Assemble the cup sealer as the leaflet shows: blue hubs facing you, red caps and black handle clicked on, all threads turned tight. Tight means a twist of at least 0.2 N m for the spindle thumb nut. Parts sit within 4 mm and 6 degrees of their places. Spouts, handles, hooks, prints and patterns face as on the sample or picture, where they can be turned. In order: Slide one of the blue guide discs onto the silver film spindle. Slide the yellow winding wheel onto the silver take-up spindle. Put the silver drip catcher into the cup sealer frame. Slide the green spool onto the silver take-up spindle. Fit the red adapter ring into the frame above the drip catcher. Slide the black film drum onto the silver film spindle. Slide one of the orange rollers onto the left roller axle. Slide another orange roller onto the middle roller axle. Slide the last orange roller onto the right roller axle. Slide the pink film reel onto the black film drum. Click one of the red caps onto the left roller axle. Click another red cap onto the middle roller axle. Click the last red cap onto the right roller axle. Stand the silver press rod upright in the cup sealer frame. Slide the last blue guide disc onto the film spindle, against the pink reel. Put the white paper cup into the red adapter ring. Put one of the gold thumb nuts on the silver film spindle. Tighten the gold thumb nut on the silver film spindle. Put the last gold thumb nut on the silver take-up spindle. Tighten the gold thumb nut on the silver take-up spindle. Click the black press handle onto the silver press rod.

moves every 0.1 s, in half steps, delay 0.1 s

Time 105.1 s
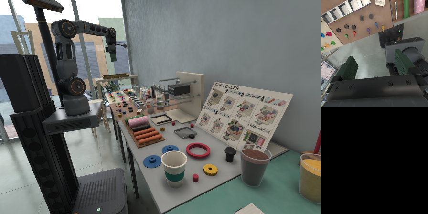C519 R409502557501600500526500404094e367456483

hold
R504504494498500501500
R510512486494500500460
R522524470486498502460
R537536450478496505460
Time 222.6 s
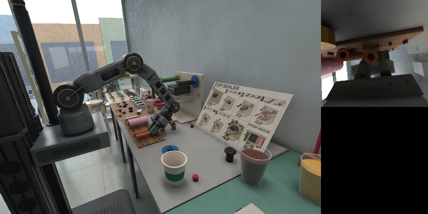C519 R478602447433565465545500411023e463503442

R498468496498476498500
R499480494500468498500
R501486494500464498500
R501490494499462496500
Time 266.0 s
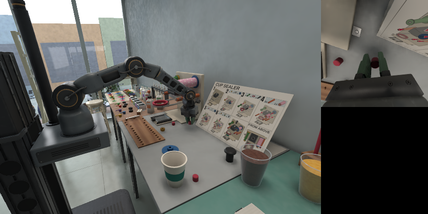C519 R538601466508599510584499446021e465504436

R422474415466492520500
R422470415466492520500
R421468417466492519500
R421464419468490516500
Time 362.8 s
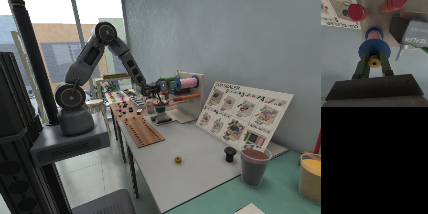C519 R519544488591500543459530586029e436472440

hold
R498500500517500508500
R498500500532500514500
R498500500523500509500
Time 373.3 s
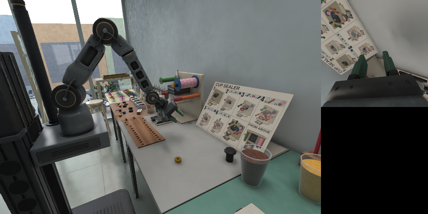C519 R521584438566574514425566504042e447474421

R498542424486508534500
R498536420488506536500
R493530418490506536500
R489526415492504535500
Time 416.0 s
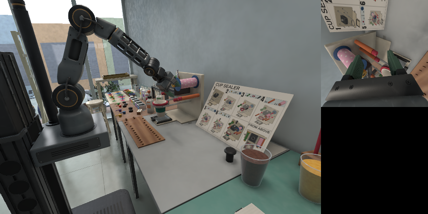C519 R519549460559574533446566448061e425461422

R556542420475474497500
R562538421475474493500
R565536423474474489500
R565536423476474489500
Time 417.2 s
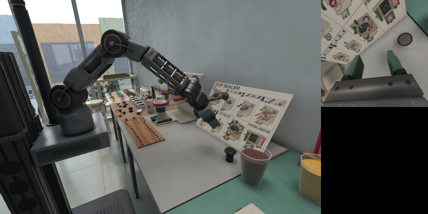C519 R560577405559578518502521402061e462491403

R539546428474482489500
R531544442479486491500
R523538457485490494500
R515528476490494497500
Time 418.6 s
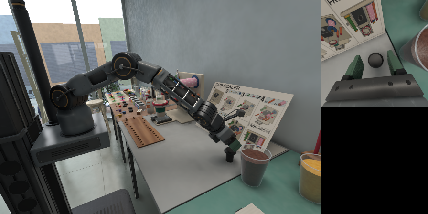C519 R570591388563577511518500402061e469506396

R507534505500500498500
R510538503
R508530501
R506518501
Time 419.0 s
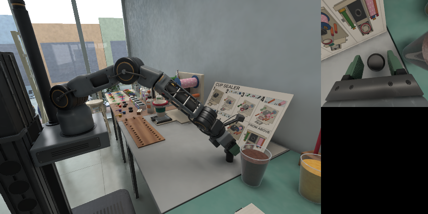C519 R571599388563576511518500402061e471513396

R502508502
hold
hold
R500498498500502500476
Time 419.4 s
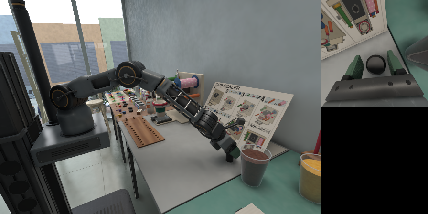C519 R571600389564576511518500402061e471514396

hold
R500500500500500500500
hold
hold
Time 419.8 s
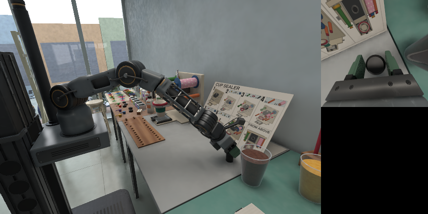C519 R571600389564576511518500402047e471514396

hold
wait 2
R500488500
R500474502
R500458512502498502500
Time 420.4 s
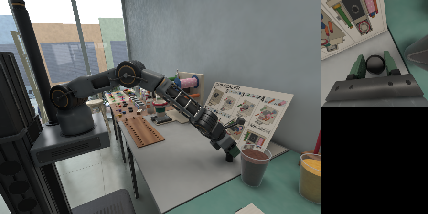C519 R571599389564576511518500402046e470512397

R495448527507496505500
R491438552513492506500
R484436577517488510500
R480436591518484512500
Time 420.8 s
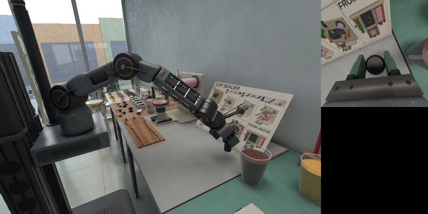C519 R570587397560578519522507403046e468502400

R478440594518482514500
R476440594518482514500
R472440594516482514500
R472438592512480513500
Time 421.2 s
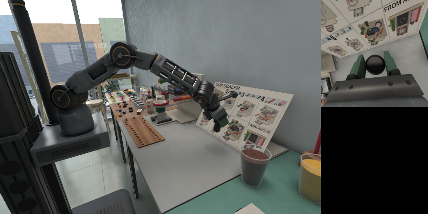C519 R565573417549580536532522408046e464494406

R472438592509478511500
R474438592507478509500
R475436588503478508500
R475434588499476506500
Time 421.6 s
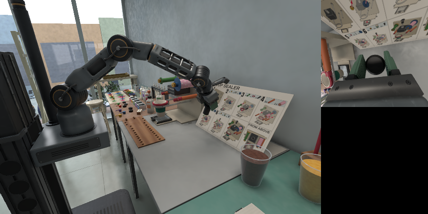C519 R558560437536581547544530415046e461488413

R477432586496476502500
R479434583494478501500
R481434583492480497500
R479434583491482495500
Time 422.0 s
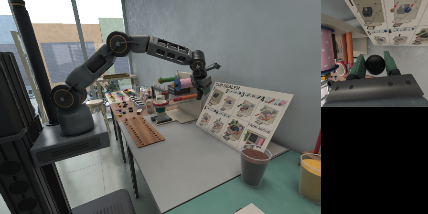C519 R553545456526583549557528423046e457485421

R477432584491484493500
R479434583491484491500
R479438587493486491500
R477442590494488489500
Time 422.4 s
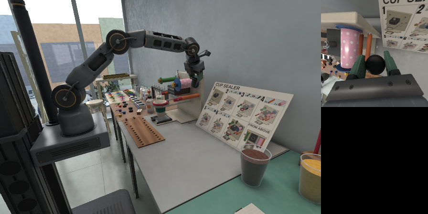C519 R548530475525585546568518429046e454483429

R475444590496490486500
R471444590498490486500
R472448592500490486500
R470452593500492486500
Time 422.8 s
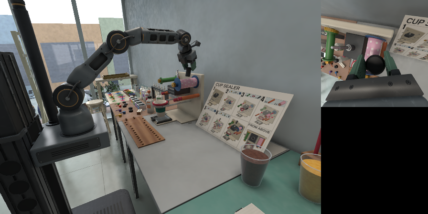C519 R542518495530584546575509434046e450482437

R466456593502492486500
R463460587504490485500
R464466579504492487500
R466480567505494489500
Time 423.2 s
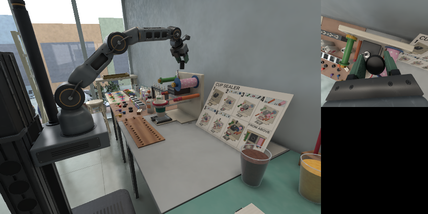C519 R536509512535580549579503439046e447482443

R475492554503494492500
R484502532503496496500
R494510513
R498508502
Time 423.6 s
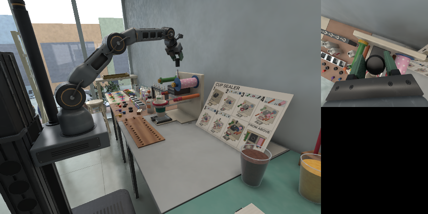C519 R530507525538576552581499442046e444482447

hold
hold
R500500500
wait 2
R500508500
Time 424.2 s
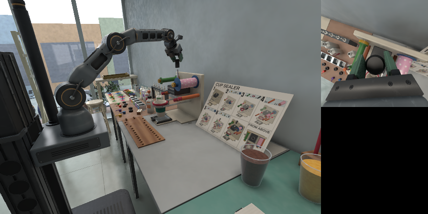C519 R529508525538576553581500442046e444482447

R500516500
R500518500
R500518498
R500522498
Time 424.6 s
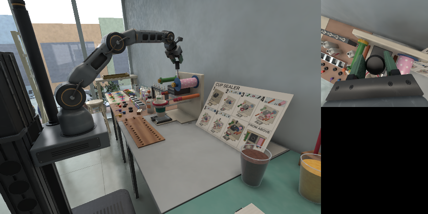C519 R529512525538576553581500442046e443481447

R500526500
R500528500
R500528500
R500524500
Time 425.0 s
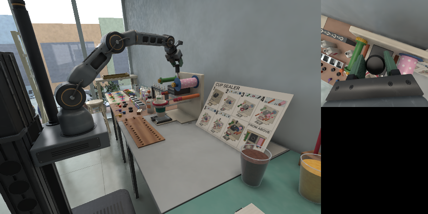C519 R530518525538576553582499442046e443481447

R500522500
hold
R502524502
R502524502496498502500
hold
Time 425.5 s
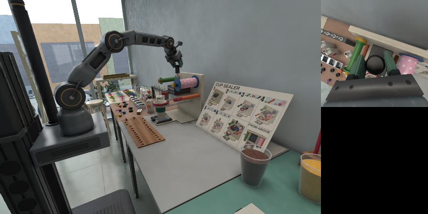C519 R529518525539575553582499442046e443480447

hold
R502516502
R502510502
R502506502
R500500500
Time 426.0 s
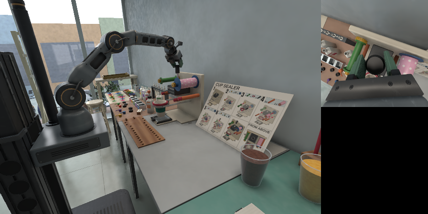C519 R529518525538576553582499443046e443481447

R500500500
hold
hold
R500500500500500500511
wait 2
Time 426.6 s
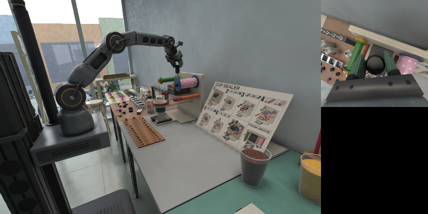C519 R530518525538576553582499443046e443481447

hold
hold
hold
hold
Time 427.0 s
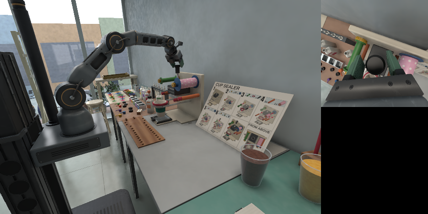C519 R530518525538576553582499443057e443481447

hold
hold
hold
hold
